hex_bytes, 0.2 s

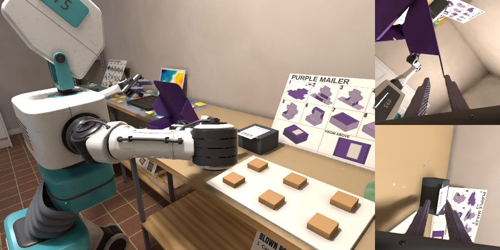R 150 373 837, 77 32 55, 26 -95 18, 36. L -210 216 1137, 61 -11 -78, 62 -54 56, 36. Base. Camera 460, -3 35 94, 100 8 0

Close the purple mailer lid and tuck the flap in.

7FA7ED8017FC8187E7B847FD8058007EB7E9806B84800800800
